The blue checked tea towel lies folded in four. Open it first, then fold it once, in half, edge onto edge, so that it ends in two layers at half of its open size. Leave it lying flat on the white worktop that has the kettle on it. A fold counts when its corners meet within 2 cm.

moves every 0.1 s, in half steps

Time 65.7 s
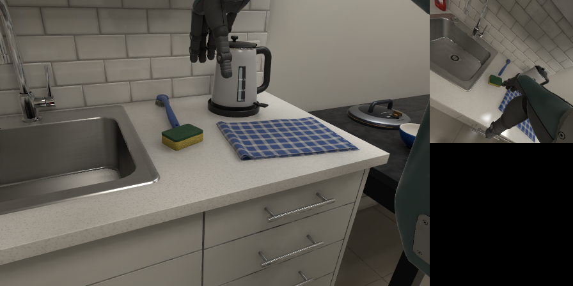C526 R499526374499600500458500591096t515488623i521606624m504606625r487607622l472604602e580485395

R501500498
R510508512e517494506
R526524533e541490516
R544538557500502500500e559504529
R555546571500504500500
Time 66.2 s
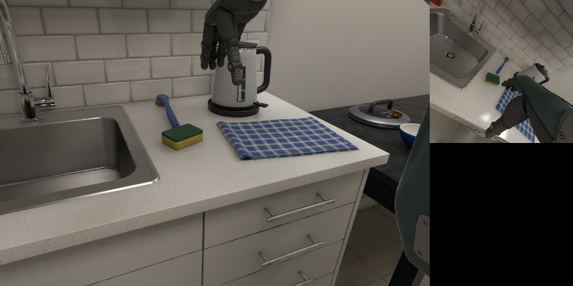C526 R505531382499600500458500591096t515488623i521606624m504606625r487607622l472604602e587484397

R557550579
R557550579500502500500
R558552577502502501500
R556552576502504501500
R556554576
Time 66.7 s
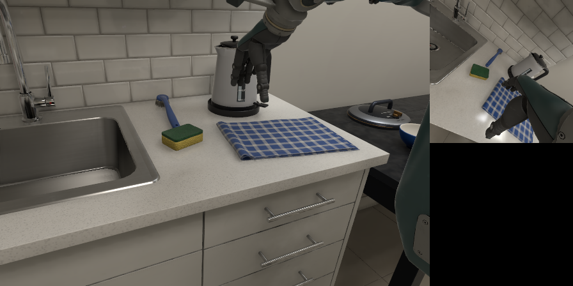C526 R520545402499600500461499592096t515488623i521606624m504606625r487607622l472604602e607494407

R554554577501502498500e572556526
R555558575501504498500
R553560575
R554562573500504500500
R554562573
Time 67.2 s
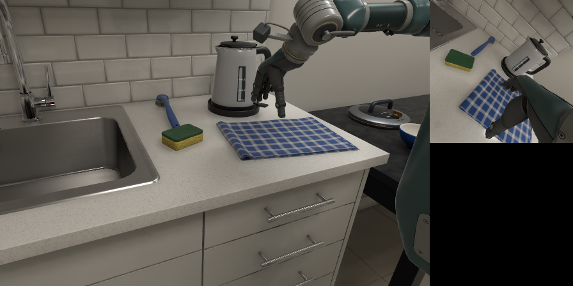C526 R535560422500600500463500593096t515488623i521606624m504606625r487607622l472604602e625506412

R552562572
R549558568502502501500
R544554561502504501500
R538548554
R533542547
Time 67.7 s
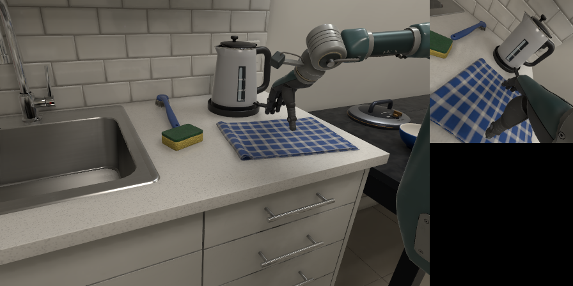C526 R547574438500600500465500594096t515488623i521606624m504606625r487607622l472604602e638516411

R529536541500502500500
R525528532
R519522525
R513514515
hold
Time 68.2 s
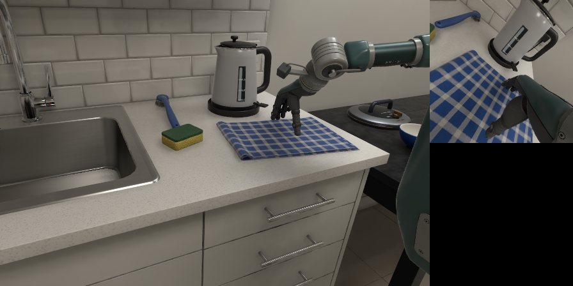C526 R552581445500600500465500594096t515488623i521606624m504606625r487607622l472604602e643520410

hold
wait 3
R497498496
R498496495
hold
hold
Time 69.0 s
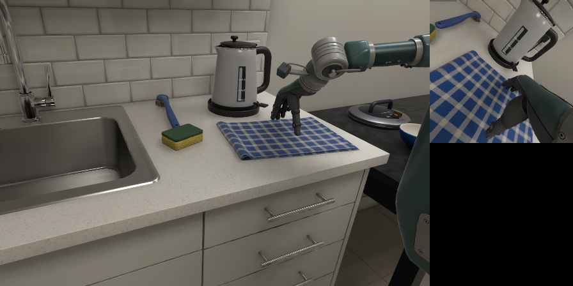C526 R552580445499600500465500594096t515488623i521606624m504606625r487607622l472604602e643520410

hold
R499500497
R499504497
R499510497
R499512497
R497512496
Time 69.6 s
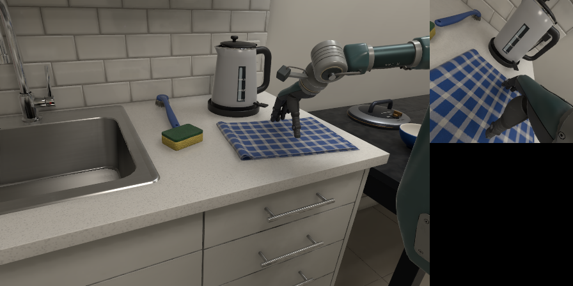C526 R552582445499600500465500594096t515488623i521606624m504606625r487607622l472604602e643521410

R497510496
R499512497
R499512497
R499512497
R499510497e500498500
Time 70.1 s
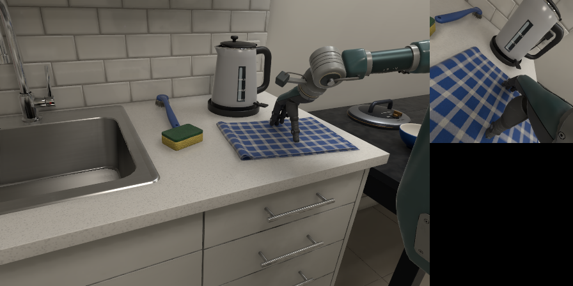C526 R552585445499600500465500594096t515488623i521606624m504606625r487607622l472604602e642522410

R499510497
R499510497
R499512497
R499498497
hold
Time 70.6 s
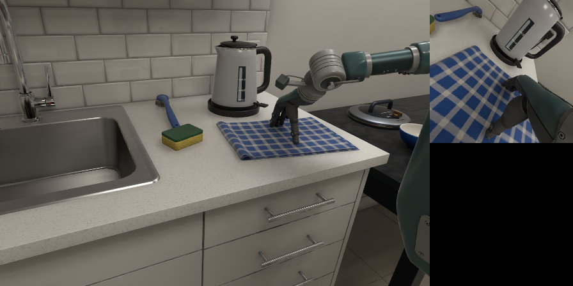C526 R552586445499600501465499594096t515488623i521606624m504607625r487607622l472604602e642522410

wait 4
R499500497
hold
R499502497
R499504497
R499506497
hold
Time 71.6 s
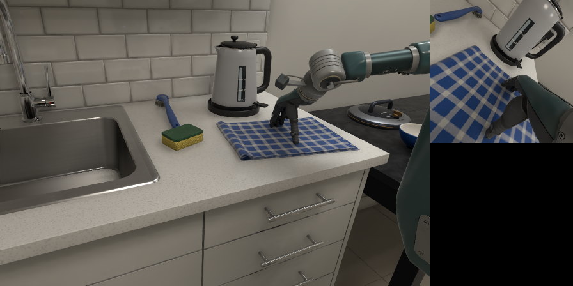C526 R552587445499600501465499594096t515488623i521606624m504606625r487607622l472604602e642522410

hold
hold
R499506497500500500500
R500506496503500499500
Rm501501501
R499506497500500500500
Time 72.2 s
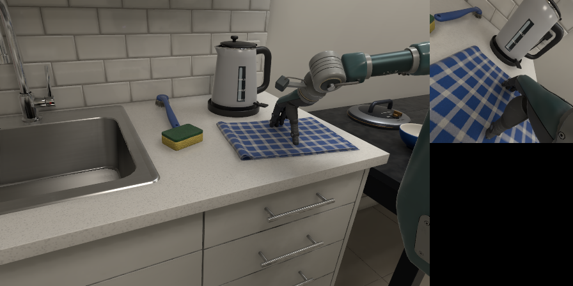C526 R552587445499600502465497594096t515487623i521606624m504606625r487607622l472604602e642522410

hold
hold
Rm501501500
R512506490500496500500
R525506481500490500500
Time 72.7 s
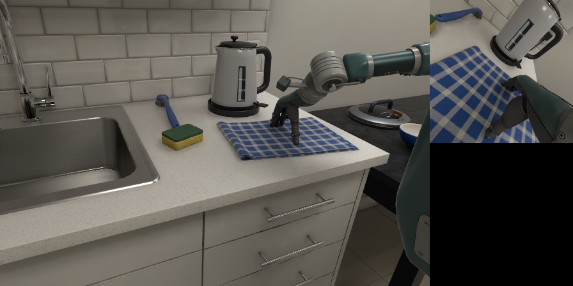C526 R553587444499600503464497593096t516488623i521606624m505607626r487607622l472604602e643522410

R539506474500486500500
R545508471501484498500
R548508470501484498500
R546506469500484500500m499500500
R543508472500484500500
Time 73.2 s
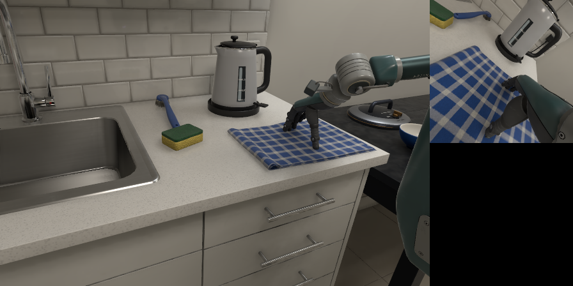C526 R563587438498600502452497588096t516488623i521606624m505607626r487607622l472604602e656523404

R536508475500486500500
R524506483501490498500
Rt498499500
Rm499499499
R502506496500500500500
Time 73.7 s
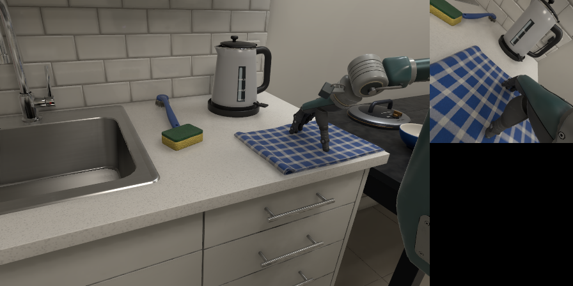C526 R567587435499600502447498585096t516488623i521606624m504607625r487607622l472604602e661523401

hold
hold
R502506496
R502498496t499505501i500497501m500494501r500497500l500498501
R502472496504496502500t500511501i500492501m500489501r500491500l500494503
R495442493508494506500t500513501i500489501m500486501r500488500l500492504
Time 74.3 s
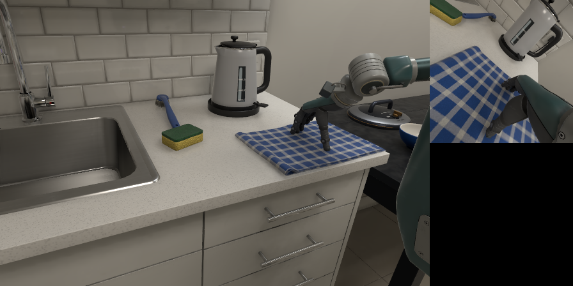C526 R567585435499600502446498584095t514491624i521602625m504601625r488603622l472602604e662523400

R467428482511492510500t501512501i500488500m500488500r500488500
R436440467513492511500i500489500m500488500r500488500l501496502
R409464458512490508500i500489500m500488500r500488500l501493503e441484534
R399482456512490508500i500488500m500488500r500488500l501488503e424488538
R396490454512492508500t499501498i500489500m500488500r500488500l500491502
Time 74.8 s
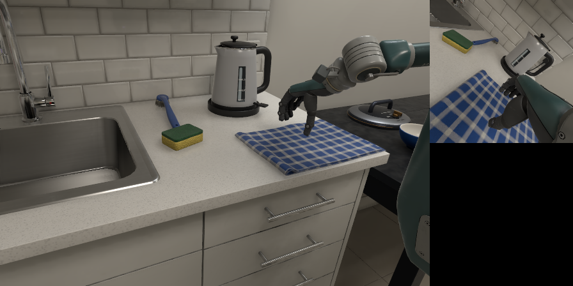C526 R551573429491599511441485579063t516504625i521583626m504582625r488583622l473590609e653519405

R397494452511492510500t499507499i500488500m500488500r500488500l500490500
R395500456511492510500t500510500i500488500m500488500r500488500l500489500
R395510460511492510500t500511500i500487500m500488500r500488500l500489500
R392516465511492510500t500511500i500489500m500494500r500489500l500488500
R391520467511492510500t500511500i500494500m500494500r500495500l500489500
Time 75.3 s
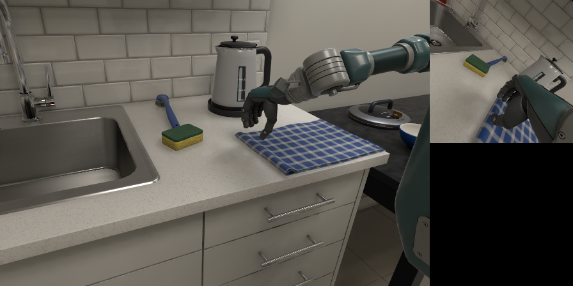C526 R524574419482596520437473573033t515516625i521565626m504564626r488565622l473573609e628522413

R393522468511492510500t500512500i500496500r500496500l500493500
R395522469511492510500t500512500l500495500
R404528478509492509500t501510498i500494498m500496499l500497500
R416536490506494505500t502525491i499486495m501493497
R434538512505496504500t500503500i500501500m500501500
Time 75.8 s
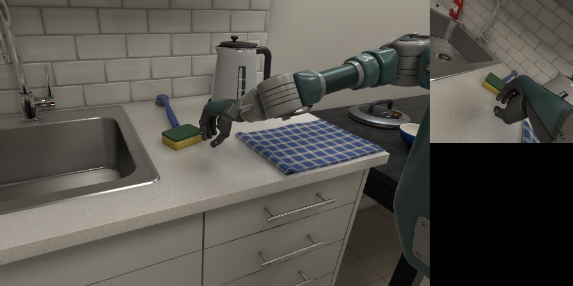C526 R498581414474593526434464566006t516536623i521556624m504558625r488561622l472564609e604530414

R448530530t500508498i500498499m500499499
R459518538t499491503i501507502m500504501
R464506534500500500500t500494502m500502501
R470500525
R477498520t500497501m500502501
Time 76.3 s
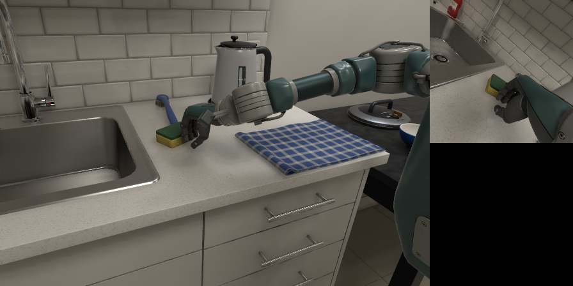C526 R487585423474593526434463565012t515533624i521560625m504560625r488561622l473563609e596532412

R488498510
hold
hold
R499500497
Rt500499500i500501500r500501500l500501500
R508488488497508501500t500494500i500507500m500506500r500507500l500507500
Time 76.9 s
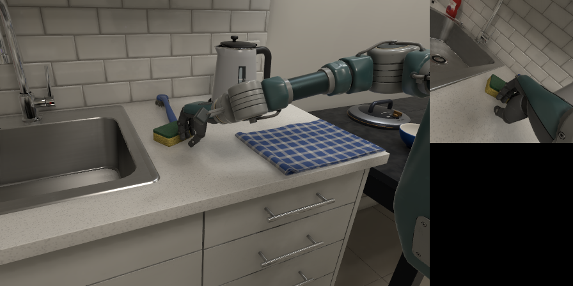C526 R486585424473593526434462565013t515532624i521560625m504561625r488561622l473563609e595532412

R524466474496520500500t500488500i500512500m500513499r500510500l500510500
R537450465493530501500t500484500i500517500m500517499r500515500l499516500
R545446466491534500500t500487500m500513500r500512500l500512500
R554454480491536500500r500509500l500508500
R561462498492538498500
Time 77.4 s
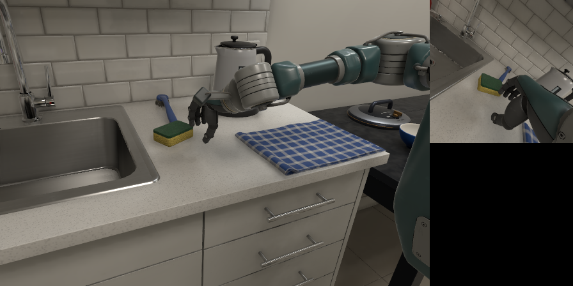C526 R495575418478594526452466581048t515516624i521578625m504579625r487578622l472581610e596528412

R567472517492538498500
R570478530491538500500
R574482536491538500500
R573482538492536498500
R573482538492536498500
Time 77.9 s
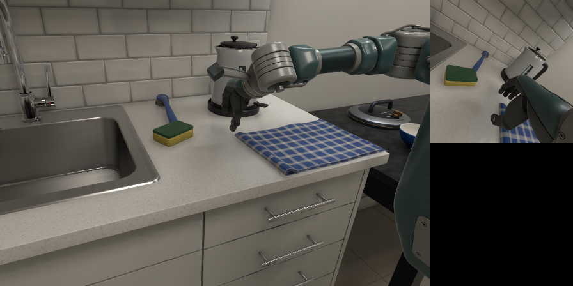C526 R514569425486596525481473594050t515515624i521579625m504580625r487580622l472582610e604525414

R573482538491536500500
R574482536491538500500
R574484536491538500500e539474501
R572486535492536498500e540464500
R574486536492536498500e537468498
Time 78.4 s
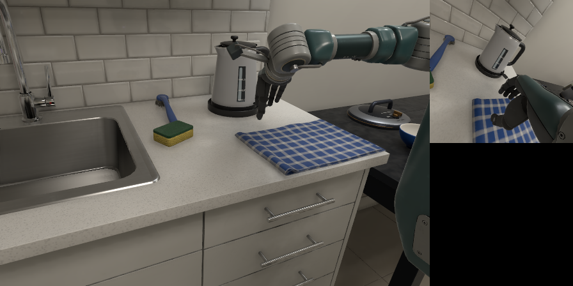C526 R533565435493598520513481597050t515515624i521579625m504580625r487580622l472582610e615520414

R575492534491536500500e538472496
R575496534491536500500e540472495
R576500532491536500500e537470493
R576504530492536498500e537476493
R576506530492536498500e537474492
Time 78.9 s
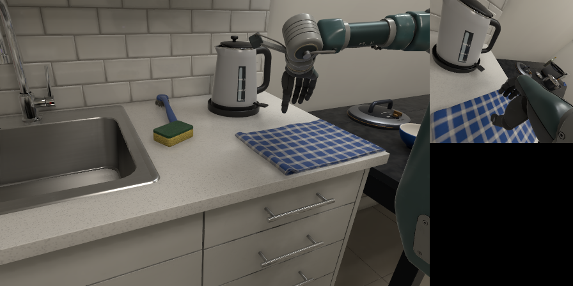C526 R553565444498599514543488589050t515515624i521579625m504580625r487580622l472582610e625513413

R576508530491536500500e540478491
R578506531491538500500e538478490
R578506531491538500500e536486491
R576506530491536500500e531488491
R575508530491536500500e531490491
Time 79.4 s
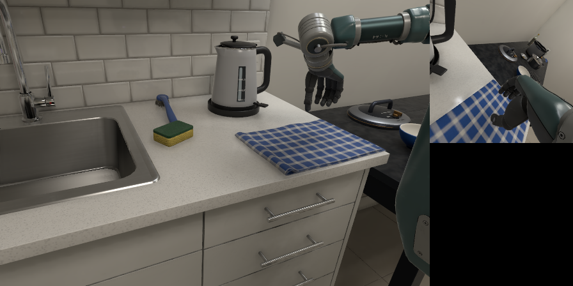C526 R571567451500600507568495573050t515515624i521579625m504580625r487580622l472582610e634508410

R571506528492534498500e526494493
R564506524494530499500e522504495
R546502516496520500500e517506497
R522500506498510499500
hold
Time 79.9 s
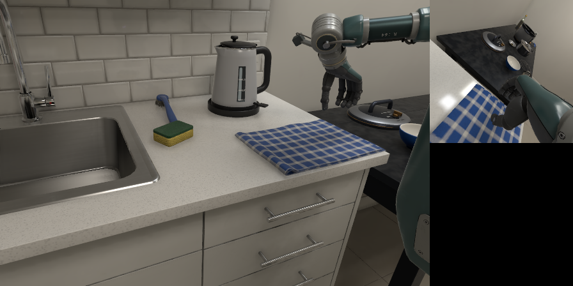C526 R587569457501600501583499555050t515515624i521579625m504580625r487580622l472582610e640508409

hold
hold
R499504497
R502524496
R504546495
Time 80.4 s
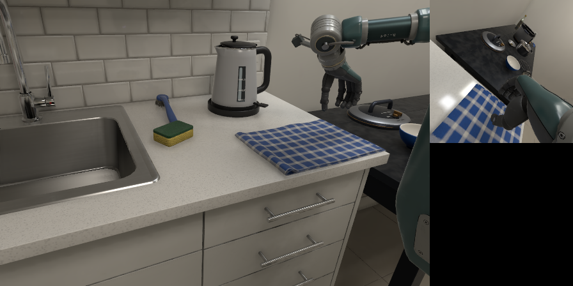C526 R587570457501600501584499555050t515515624i521579625m504580625r487580622l472582610e639508409

R504558495
R502556496
R499550497
R497540496
R499524497
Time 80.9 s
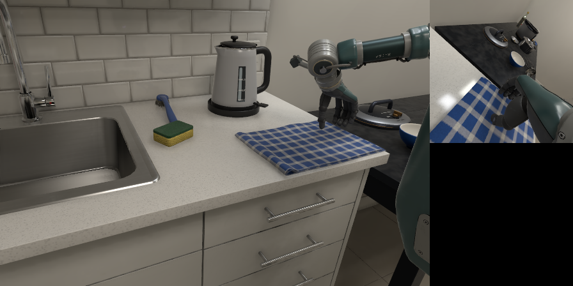C526 R588584457501600501584499555050t515515624i521579625m504580625r487580622l472582610e639514410

hold
hold
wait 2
R499502497
R499508497
R499512497
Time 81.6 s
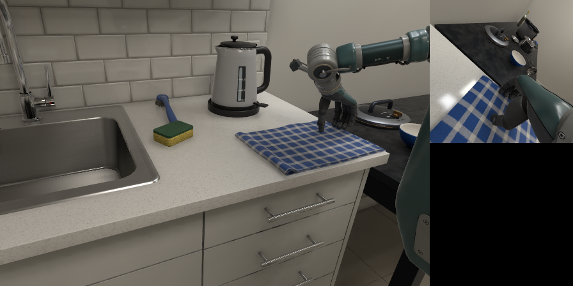C526 R588586457501600501584499555050t515515624i521579625m504580625r487580622l472582610e639515410

R499512497
R499498497
hold
Ri499501500
hold
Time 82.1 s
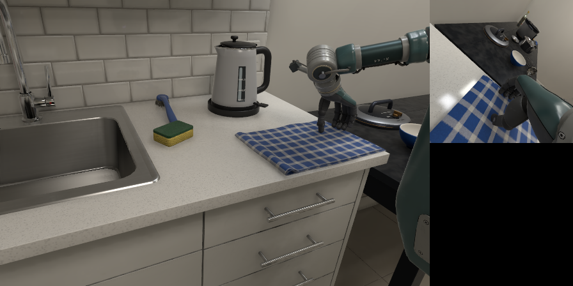C526 R588586457501600501584498555050t515514624i521579625m504579625r487580622l472582610e639515410

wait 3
R499502497499500502500i501500501m500500501
hold
R499502497
R499504497
hold
hold
R499504497500500500500i500501500
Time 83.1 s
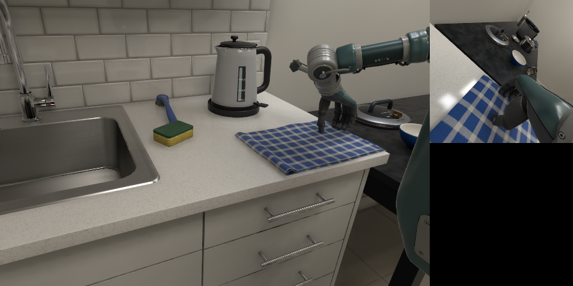C526 R588586457501600501584499555050t515514624i521579626m504579626r487580622l472582610e639515410

R497504496501500498500m500499500
R497504496502500496500
hold
Ri500501499
hold
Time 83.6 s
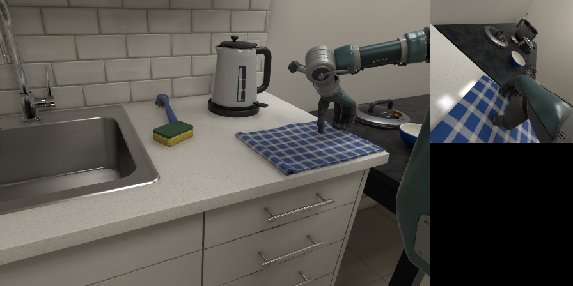C526 R588586457503600502584497555050t515515624i521579626m504579626r487580622l472582610e638515411

hold
hold
Rt500505500i500496500m500494499r500495500l500496500
Rm500495500
Ri500496501m500495500r500495500
Rt500504500i500496500m500495500r500494500l500496500
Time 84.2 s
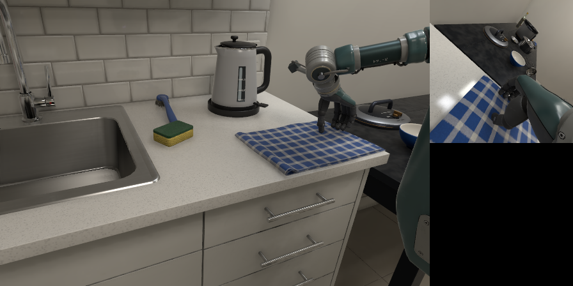C526 R587586457503600501584497555044t515517624i521576625m504575625r487575622l472578610e638515411

Rt500504500i500496500m500495500r500494500
Rt500504500i500495500m500495500r500494500l500496500
Rt500505500i500496500m500495500r500494500l500496500
Ri500496500m500495500r500494500l500496500
Rt501505500i500495500m500495500r500494500l501495500
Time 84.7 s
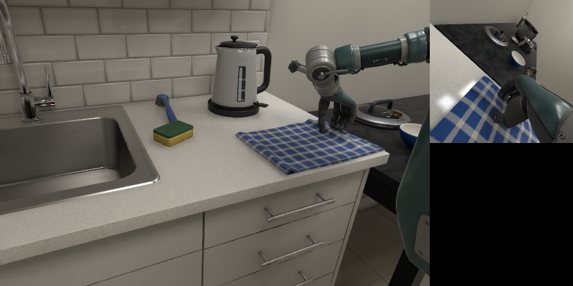C526 R588586457502600501584497555036t514519625i521571625m504570625r487567622l472573610e638515411

Rt501506500i500495500m500495500r500494500l501495500
Ri500495500m500495500r500494500l500494500
Rt500507500i500495500m500495500r500494500l500494500
Rt500507500i500495500m500495500r500494500l500494500
Rt500508500i500494500m500495500r500494500l500494500
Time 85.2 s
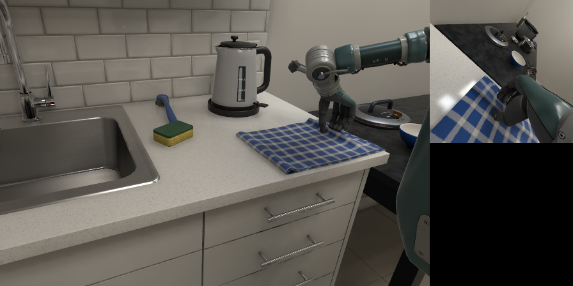C526 R587586457502600501584497555025t515523625i521564626m504562625r487557622l472563610e638515411

Rt500509499i500494500m500495500r500494499l500494500
Rt500505499i500493500m500495500r500494499l500494500
Ri500493500m500494500r500494500l500494500
Ri500492499m500494499l500494500
Ri500491499m500494500l500494499
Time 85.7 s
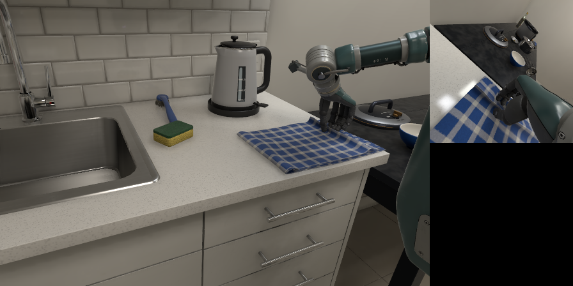C526 R588586457502600502584497555014t514527625i521558627m504554626r487548622l472554610e638515411

Ri500491499m500494500l501495499
Ri500492498m500495500
Rt501508499i500495498m500498499
Rt501515497i500494498m500497498
Rt502522494i499493497m500496497
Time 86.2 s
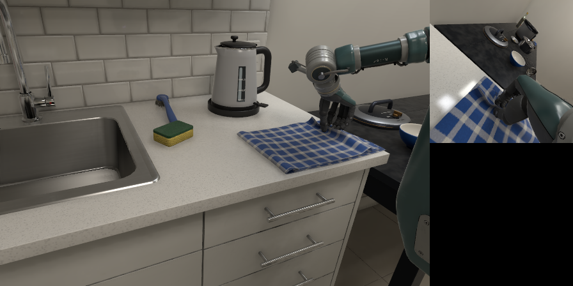C526 R588586457502600501584497555004t514529625i521548625m504549625r487547622l473549609e638515411

Rt503522494i499492497m500495498
Rt503519494i499491496
Rm501495498
Rt503519494i499490496m501494498
hold
